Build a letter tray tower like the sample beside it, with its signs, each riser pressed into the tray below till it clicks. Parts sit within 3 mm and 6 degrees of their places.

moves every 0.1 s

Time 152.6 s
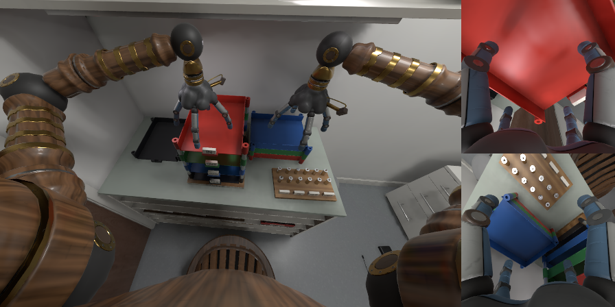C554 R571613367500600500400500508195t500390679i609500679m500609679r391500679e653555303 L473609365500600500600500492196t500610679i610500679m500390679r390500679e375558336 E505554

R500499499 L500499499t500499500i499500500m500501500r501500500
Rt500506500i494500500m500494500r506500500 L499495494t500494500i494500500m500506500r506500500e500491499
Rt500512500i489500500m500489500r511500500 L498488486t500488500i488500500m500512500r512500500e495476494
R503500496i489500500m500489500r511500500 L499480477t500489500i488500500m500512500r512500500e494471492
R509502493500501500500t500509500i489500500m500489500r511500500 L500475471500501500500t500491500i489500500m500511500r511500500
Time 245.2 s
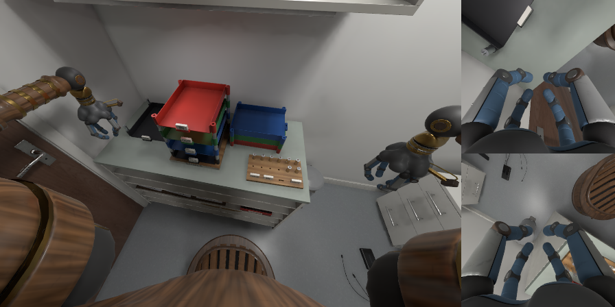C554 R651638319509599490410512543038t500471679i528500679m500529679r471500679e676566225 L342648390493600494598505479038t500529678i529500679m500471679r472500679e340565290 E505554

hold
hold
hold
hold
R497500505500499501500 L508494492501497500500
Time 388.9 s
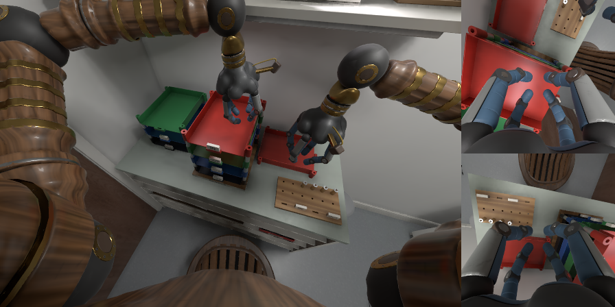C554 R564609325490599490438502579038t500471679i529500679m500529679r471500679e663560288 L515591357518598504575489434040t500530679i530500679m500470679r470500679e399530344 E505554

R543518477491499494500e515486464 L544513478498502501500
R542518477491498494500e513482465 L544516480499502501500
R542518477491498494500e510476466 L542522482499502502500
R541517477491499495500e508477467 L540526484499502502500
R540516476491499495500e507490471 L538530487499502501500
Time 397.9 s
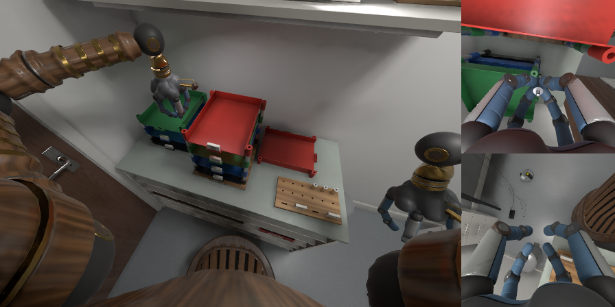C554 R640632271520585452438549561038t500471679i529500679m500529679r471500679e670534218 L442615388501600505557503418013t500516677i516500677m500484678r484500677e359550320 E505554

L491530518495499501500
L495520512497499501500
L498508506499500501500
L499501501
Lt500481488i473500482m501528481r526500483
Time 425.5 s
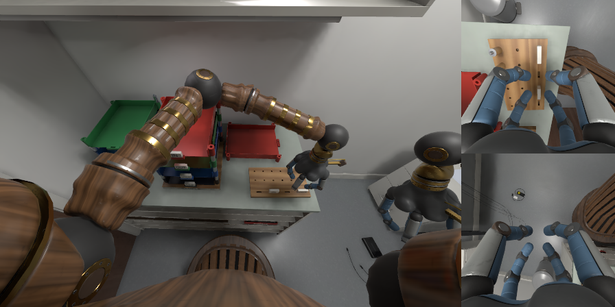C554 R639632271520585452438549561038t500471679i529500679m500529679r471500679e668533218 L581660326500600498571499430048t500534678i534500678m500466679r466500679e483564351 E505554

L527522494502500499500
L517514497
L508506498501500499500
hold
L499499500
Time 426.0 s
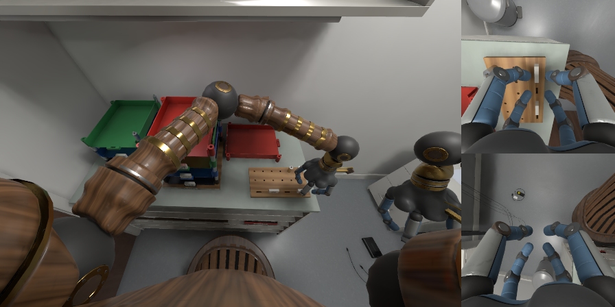C554 R639632271520585452438549561038t500471679i529500679m500529679r471500679e668533219 L590667324500600499571500430048t500534678i534500678m500466679r466500679e492569347 E505554

hold
hold
hold
L498499499
L497499499
hold
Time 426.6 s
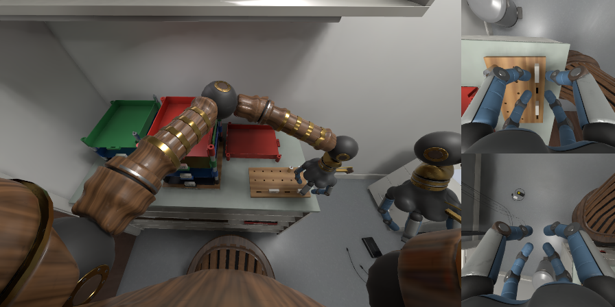C554 R639632271520585452438549561038t500471679i529500679m500529679r471500679e668533218 L590667324500600499571500430048t500534678i534500678m500466679r466500679e491569348 E505554

hold
hold
L500505501
L501513502501501500500
L501521501
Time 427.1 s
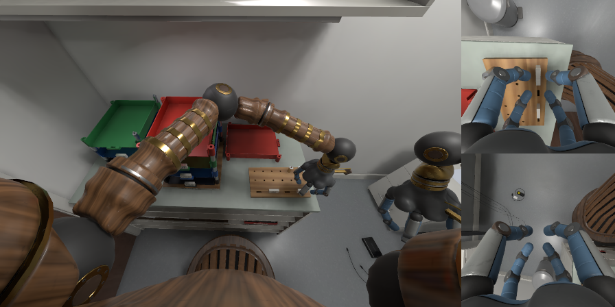C554 R639632271520585452438549561038t500471679i529500679m500529679r471500679e668533218 L591672325500600500571500429048t500534678i534500678m500466679r466500679e492571347 E505554

L499526500
L498525499
L499519499
L499510499
hold
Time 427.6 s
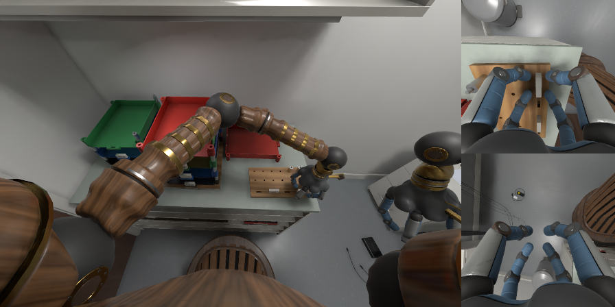C554 R639632271520585452438549561038t500471679i529500679m500529679r471500679e668533218 L590682325500600500571500429048t500534678i534500678m500466679r466500679e494577346 E505554

hold
L499499499t500498500i498500500m500503500r502500500
Lt500492500i492500500m500508500r508500500
Lt500489500i489500500m500512500r511500500
Lt500489500i489500500m500512500r512500500
Lt500489500i488500500m500513500r512500500
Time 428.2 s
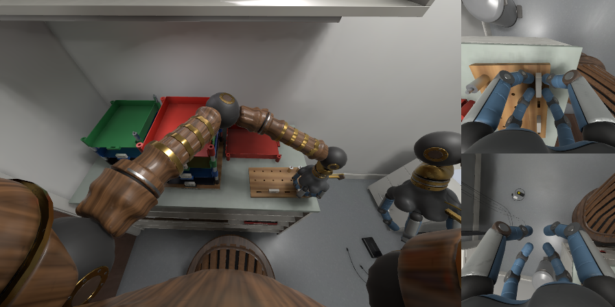C554 R639632271520585452438549561038t500471679i529500679m500529679r471500679e668533218 L590682325500600500571500429026t500523679i524500679m500478679r477500679e494577346 E505554

Lt500489500i488500500m500511500r512500500
Lt500495500i495500500m500503499r503500500
Lt500498498i496501497m499506496r505499497
Lt500494495i489502492m498514491r512499492
Lt500489492i482502488m498520488r519498488
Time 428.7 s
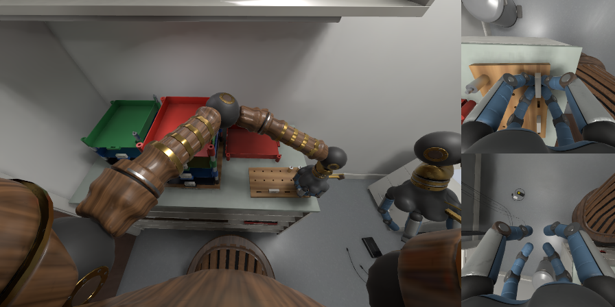C554 R639632271520585452438549561038t500471679i529500679m500529679r471500679e668533219 L590682325500600500571500429017t500519679i518499678m501483679r482502679e494577346 E505554

L499498499t500488493
L499488499i485503491m496516490r516495490
L499477500i486506492m494514492r512492493
L499468499t500490494i486507491
L497463499i486508491r511491493
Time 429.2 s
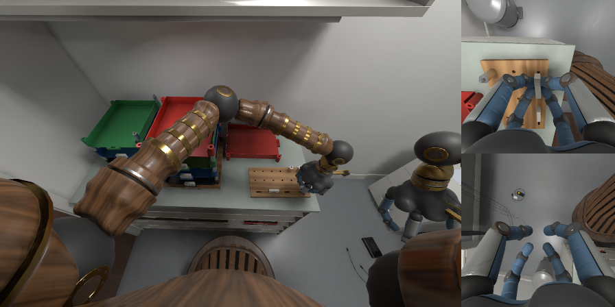C554 R639632271520585452438549561038t500471679i529500679m500529679r471500679e668533218 L590671325500600500571500429012t500517677i516497677m503485677r486504676e493572347 E505554

L490460501499500499500
L481460503498499498500i486509492m493515491r511490493e476483512
L471462506497499497500e465485515
L461465508497500497500i486510492m492515492r511489494e453485517
L456469509497500496500
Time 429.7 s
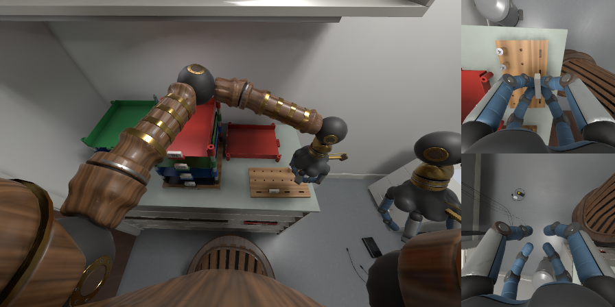C554 R639632271520585452438549561038t500471679i529500679m500529679r471500679e668533218 L576650328506600497571494430012t500517677i517497677m503485677r486504676e475561354 E505554

L454472509496499496500i486511492r511488494
L454472509496499496500
L454473509497500497500t501489494i486513491m491515491r511487493
L455473510497500497500
L454473510497500497500
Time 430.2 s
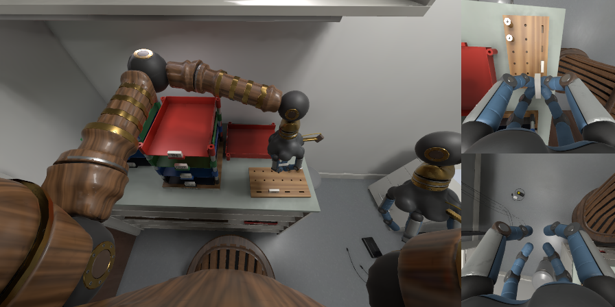C554 R639632271520585452438549561038t500471679i529500679m500529679r471500679e669533218 L552635334514599492571484431012t500517677i517498677m503485677r486504676e443554359 E505554

L454472510498500497500t501490494m490515491
L455471510499500498500
L456470510499500498500
L457469510500500499500t501489494m489515491r512487493
L458468510501500499500
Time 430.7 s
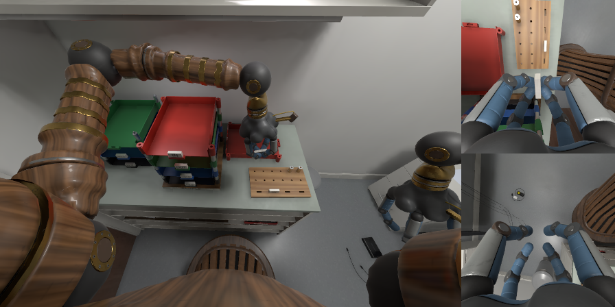C554 R640631271520585452438549561038t500471679i529500679m500529679r471500679e669533218 L528619339519598492570481431012t500517677i517498677m503485677r486504676e413547354 E505554

L458468510501500500500t501489494m488515491
L457469509502500500500t501489494
L457469509502500500500t501489494
L456470508502501501500t501489494m488515491
L455472508502501502500t501489494i486512492m487515491
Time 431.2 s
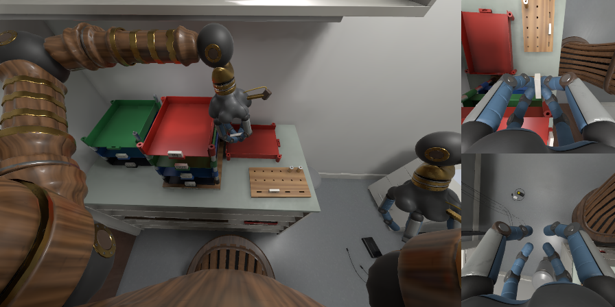C554 R640631271520585452438549561038t500471679i529500679m500529679r471500679e669533218 L505602344520598496569483430012t500517677i516498677m503485677r485504677e389539342 E505554

L453475507503500502500t501489494
L452477507503500502500t502489494
L450480505502501502500t502489493
L449484504501501502500t502489493
L448488504501500502500t502489493
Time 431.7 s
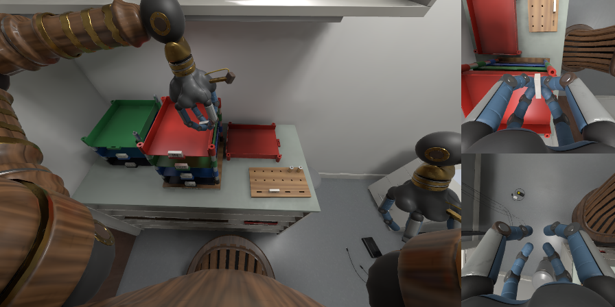C554 R640631271520585452438549561038t500471679i529500679m500529679r471500679e669533218 L478591348517599500569488428012t500517677i516497677m503485677r485504677e368537325 E505554

L447490504501500502500t502489494
L446493502501501502500t502489494
L446496502500501502500t502489494
L446498502500500503500t502489493
L446500502t502489493
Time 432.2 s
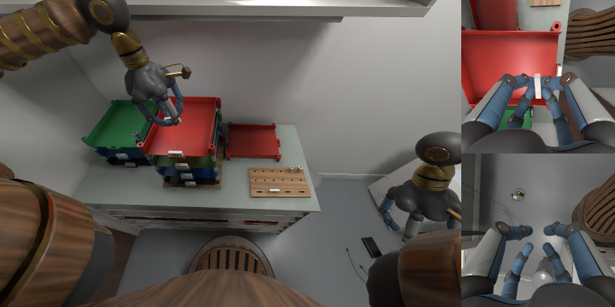C554 R640631271520585452438549561038t500471679i529500679m500529679r471500679e670533218 L449588349514599502569492428012t500517677i516497677m503485677r485504677e350542305 E505554

L446503502500501502500t502488493
L446506503500501502500t502489493
L447508503500500503500t502489493e482509465
L448511503t502489493e485493460
L449514504500500502500t502488494e487497462
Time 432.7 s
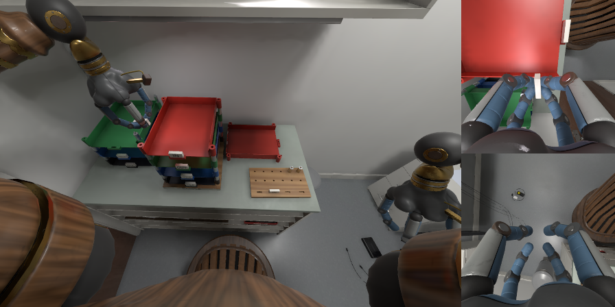C554 R640632271520585452438549561038t500471679i529500679m500529679r471500679e670534218 L420594351511599501568493427012t500517677i516497677m503485677r485504677e338548283 E505554

L449515504501500503500t502488494e489508468
L451518505t502488493e491516474
L452522506500500502500t502488493e493518479
L454525508500500503500t502488493e494518482
L456527508501500503500t502488493e496518485
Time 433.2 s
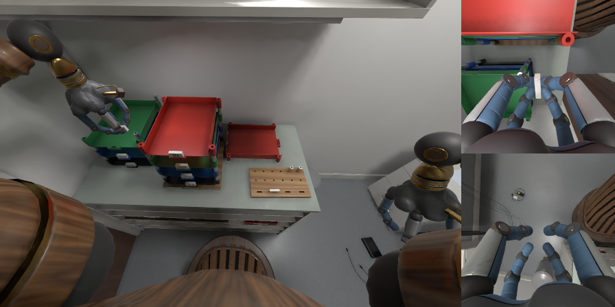C554 R640632272520585452438549561038t500471679i529500679m500529679r471500679e670534219 L393605355508600502568496427012t500517677i516497677m503485677r485504677e333556268 E505554

L457528508501500503500t502488493e497517487
L458530509500499503500t502488493e497515488
L459531510500499503500t502488493
L460532511500499503500t502488493
L462531510500499504500t502488493
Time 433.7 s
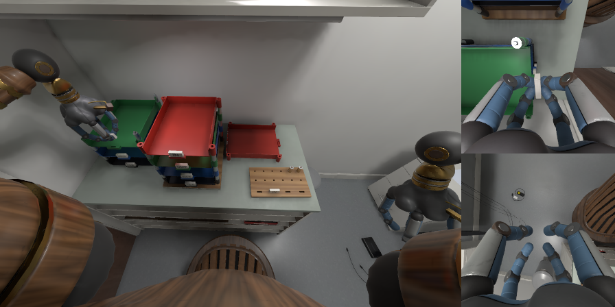C554 R640631272520585452438549561038t500471679i529500679m500529679r471500679e670533219 L370622360504600501569498428012t500517677i516497677m503485677r485504677e332565262 E505554

L466529509500499504500t502488493
L474522508500499503500t502488493
L482514505500499502500t502488493
L492506502t502488493
L499501500500500501500t502488493
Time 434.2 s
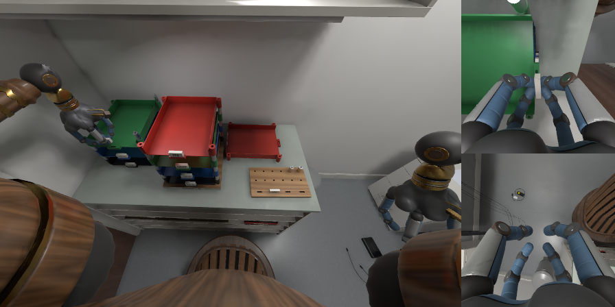C554 R640631271520585452438549561038t500471679i529500679m500529679r471500679e670533218 L359631363501600500570499429012t500517677i516497677m503485677r485504677e332569262 E505554

Lt502488493
Lt502488493
Lt502488493
Lt502488493
Lt502488493
L501499500t502488493
Lt502488493
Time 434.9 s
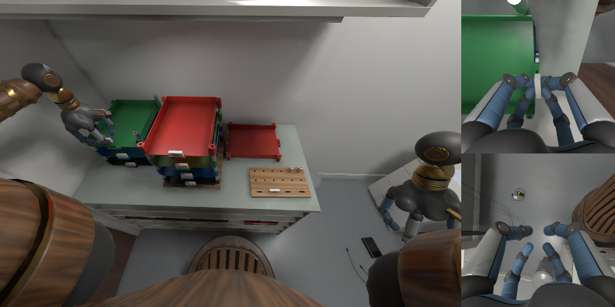C554 R640631272520585452438549561038t500471679i529500679m500529679r471500679e670533219 L359631363500600500570499429012t500517677i516497677m503485677r485504677e332569263 E505554

Lt502488493
Lt502488493
Lt502488493
L501501499501501500500t502488493
L503506500501503500500t502488493
L504511500501504500500t502488493
L503513500t502488493
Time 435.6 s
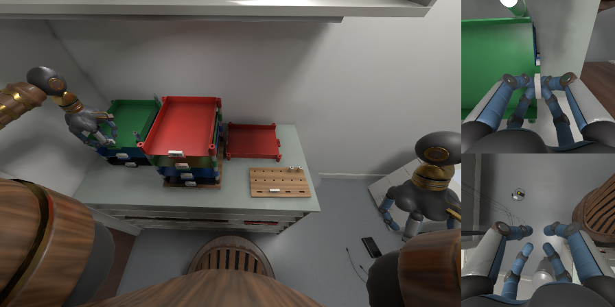C554 R640631272520585452438549561038t500471679i529500679m500529679r471500679e670533219 L360635364500600501567500426012t500517677i516497677m503485677r485504677e332570263 E505554

L501513499t502488493
L500511499t502488493
L500508499t502488493
L500506499t502488493
L500505499t502488493m488515490
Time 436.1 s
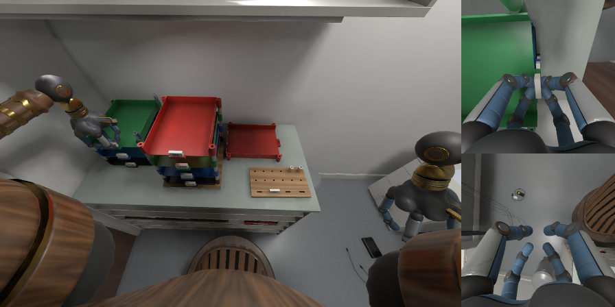C554 R640631272520585452438549561038t500471679i529500679m500529679r471500679e670533219 L360640364500600501567500426012t500517677i516497677m503485677r485504677e333573263 E505554

Lt502488493
Lt502488493
Lt502488493
Lt502488493
Lt501494497i493504496m496508496r506496497
Lt500501500i499500500m500501500r501500500
Li501500500m500499500r499500500
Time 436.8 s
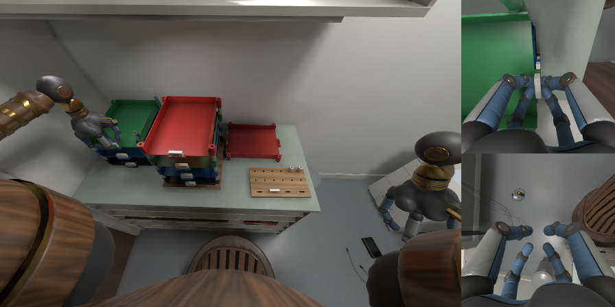C554 R640631272520585452438549561038t500471679i529500679m500529679r471500679e670533219 L360641364500600501567500426013t500517678i517496677m503485677r485505677e333574263 E505554

Lt500502500i502501500m499498500r498499500
Lt500502500i502501500m499498500r497499500
Lt500503500i503501500m499497500r497499500
Lt500510500i511503500m498488500r488497501
Lt500510501i511503501m497488501r488496502
Lt500507501i508502501
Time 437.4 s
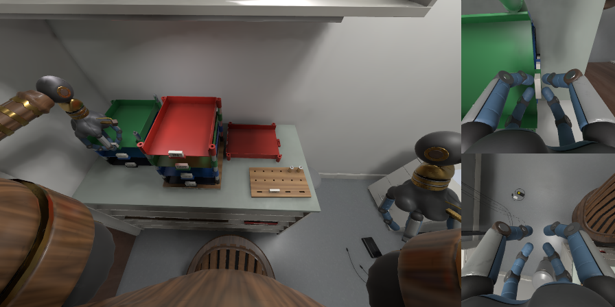C554 R640631272520585452438549561038t500471679i529500679m500529679r471500679e670533219 L360641364500600501567500426033t500527678i526499677m502475678r475503677e333574262 E505554

Lr495498501
L501493499i501501501
L501482499r499499500
L503470498e500487504
L508461497e500484504
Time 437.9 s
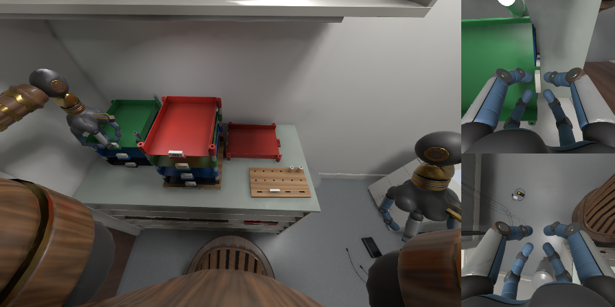C554 R640631271520585452438549561038t500471679i529500679m500529679r471500679e670534219 L361634364500600501567500426040t500530679i530500679m500470679r471500679e333570263 E505554

L517459495
L529461493501500499500
L538464491502500498500
L542468491
L545471490501499498500
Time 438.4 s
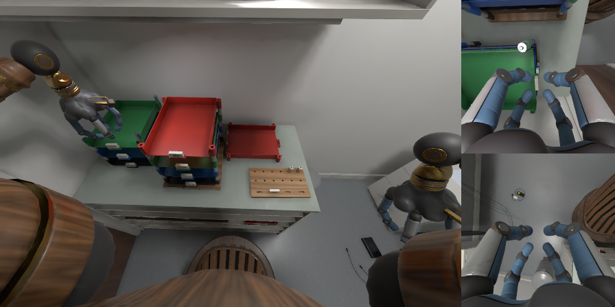C553 R640632272520585452438549561038t500471679i529500679m500529679r471500679e670534219 L377614360501600503567502426040t500530679i530500679m500470679r470500679e333561265 E505554

L547474491501499498500
L547475491501500498500
L548477492501500498500
L549478492501500498500
L550480492501500497500
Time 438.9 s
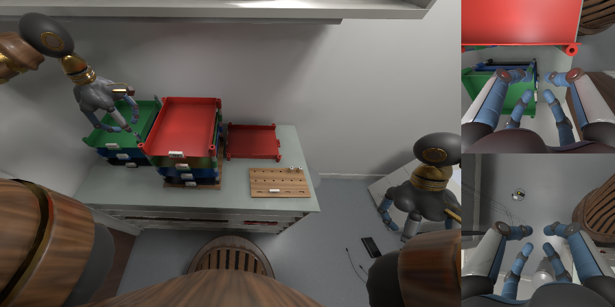C554 R640632272520585452438549561038t500471679i529500679m500529679r471500679e670534219 L404600356503600506568502427040t500530679i530500679m500470679r470500679e335552274 E505554

L550481494
L551483495501499498500
L552485496
L552487495500500498500
L552488496500500498500
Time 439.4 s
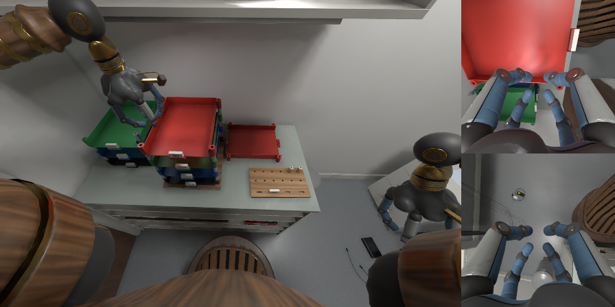C554 R640632271520585452438549561038t500471679i529500679m500529679r471500679e670534219 L432592354505600508569502427040t500530679i530500679m500470679r470500679e343541292 E505554

L553491497
L553495497501499498500
L553497497500499497500
L553500498
L552504498500500498500
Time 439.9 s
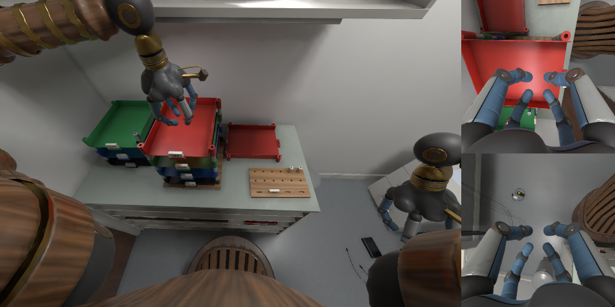C554 R640632271520585452438549561038t500471679i529500679m500529679r471500679e670534219 L462589353507599508570501428040t500530679i530500679m500470679r470500679e359532314 E505554

L552508498500500497500
L551511498500500497500
L549514498500500497500
L549518498500500497500
L548521498499500497500
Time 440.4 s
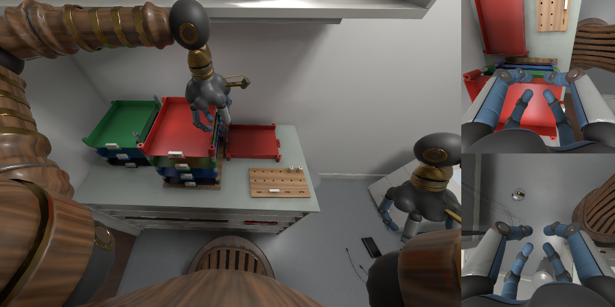C554 R640632271520585452438549561038t500471679i529500679m500529679r471500679e669534218 L491596353510599507570498428040t500530679i530500679m500470679r470500679e380530334 E505554

L546524499499500497500
L544527499499500497500
L543529499
L543530499500500498500
L542531499499500499500
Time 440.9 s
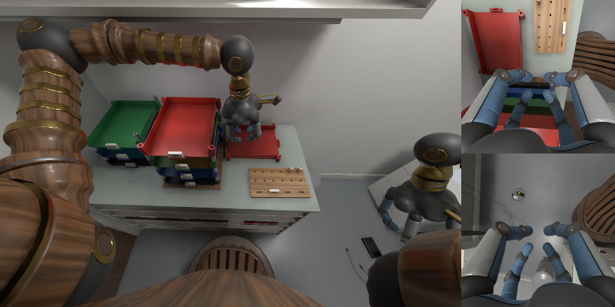C554 R640632271520585452438549561038t500471679i529500679m500529679r471500679e669534218 L517611352513599505570494429040t500530679i530500679m500470679r470500679e403537348 E505554

L540533500
L540534501499500500500
L539535501
L539536501500499501500
L539536501499499502500
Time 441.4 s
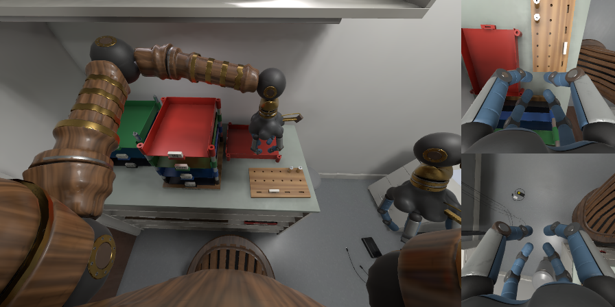C554 R640632271520585452438549561038t500471679i529500679m500529679r471500679e669534218 L540630353511599502571494429040t500530679i530500679m500470679r470500679e429547357 E505554

L539536502499500502500
L538536502500500502500
L538536502500500503500
L538536503500500503500
L538536502500500502500
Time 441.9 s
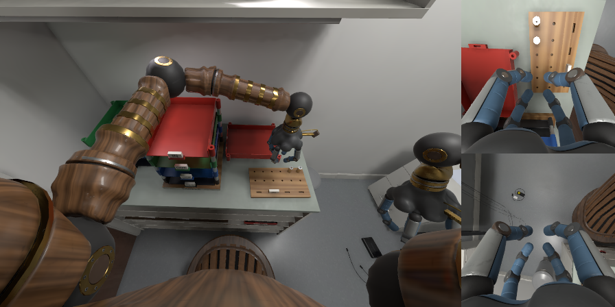C554 R639632271520585452438549561038t500471679i529500679m500529679r471500679e669534218 L562650354504600499571497430040t500530679i530500679m500470679r470500679e456559358 E505554

L538535502501500502500
L537533502501500502500
L531527501501500502500
L522519501
L513511501
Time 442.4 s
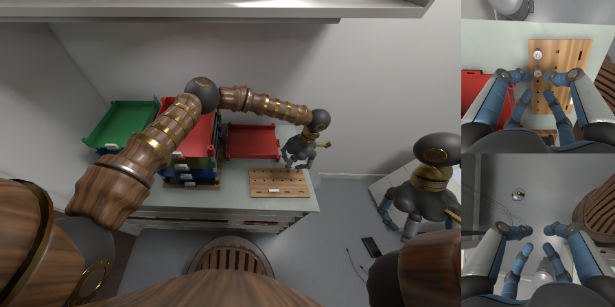C554 R639632271520585452438549561038t500471679i529500679m500529679r471500679e668534218 L580666355499600499571500430040t500530679i530500679m500470679r470500679e479570353 E505554

hold
L498501500
hold
L499500499500500500500
hold
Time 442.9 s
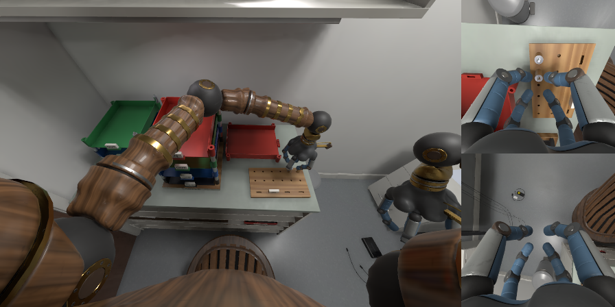C554 R639632271520585452438549561038t500471679i529500679m500529679r471500679e669534218 L582668355500600500571500430040t500530679i530500679m500470679r470500679e480571352 E505554

hold
hold
hold
L497498499
hold
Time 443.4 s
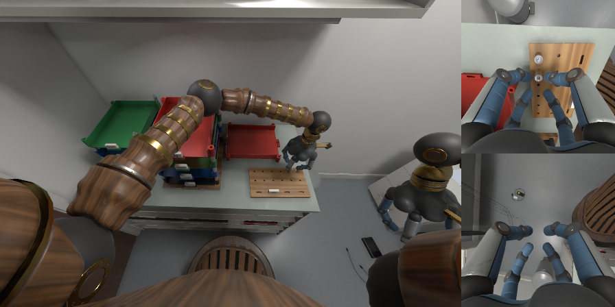C554 R639632271520585452438549561038t500471679i529500679m500529679r471500679e669534218 L581668355500600500571500430040t500530679i530500679m500470679r470500679e480571352 E505554

hold
hold
L499505499
L499511498
L499517498
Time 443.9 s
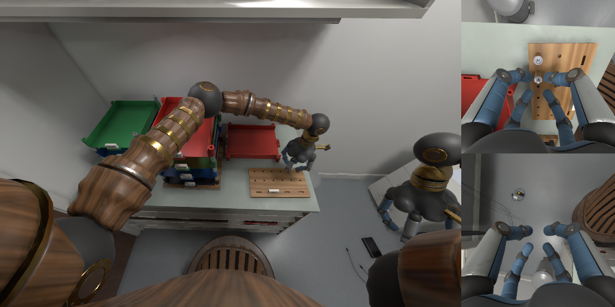C554 R639632271520585452438549561038t500471679i529500679m500529679r471500679e669534218 L581671355499600500571500430040t500530679i530500679m500470679r470500679e480572352 E505554

L499520499
L499520499
L499517499
L499509499
hold
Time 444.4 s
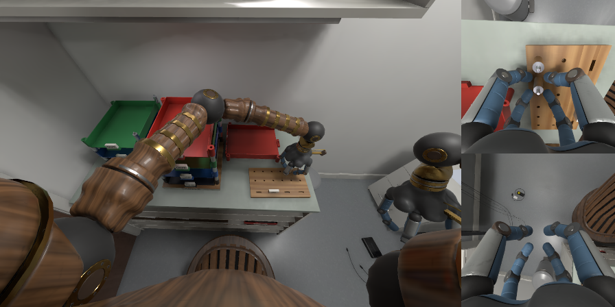C554 R639632271520585452438549561038t500471679i529500679m500529679r471500679e669534218 L581680355500600500571500430040t500530679i530500679m500470679r470500679e482578351 E505554

hold
Lt500497500i497500500m500502500r502500500
Lt500492500i492500500m500508500r508500500
Lt500488500i488500500m500512500r511500500
Lt500488500i488500500m500512500r512500500
Lt500497499i495500498m500504498r504500498
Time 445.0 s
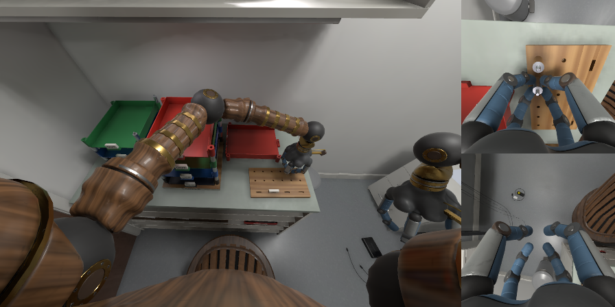C554 R639632271520585452438549561038t500471679i529500679m500529679r471500679e669534218 L581680355500600500571500430017t500518679i519500680m500481679r481500679e482578351 E505554

Lt500490495i485500492m500515492r515500492
Lt500484489i476500484m500524484r523500485
Lt500480488i472500482m500527483r527500483
L499497499t500485491i478500487m500521488r520500488
L498488499t500486492i479500487m500520488
